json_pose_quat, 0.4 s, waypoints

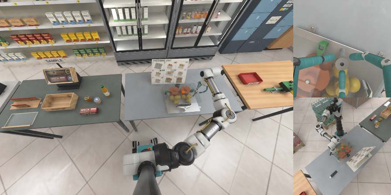R 566 -632 118, 0 0 -100, -98 20 0, 37, tips 0 -25 200, 21 12 200, -22 13 200. Base. Camera 68 -20 1013, 48 -6 -87, -12 -99 -1
{"arm": {"position": [0.566, -0.632, 0.118], "rotation": [0.002, -0.634, 0.773, -0.001], "gripper": 0.037, "thumb": [0.000, -0.025, 0.200], "index": [0.021, 0.012, 0.200], "middle": [-0.022, 0.013, 0.200]}, "base": [0.000, 0.000, 0.000]}

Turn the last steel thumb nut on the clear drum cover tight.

{"arm": {"position": [0.566, -0.631, 0.118], "rotation": [0.002, -0.612, 0.791, 0.000], "gripper": 0.011, "thumb": [0.000, -0.016, 0.200], "index": [0.013, 0.007, 0.200], "middle": [-0.014, 0.008, 0.200]}}
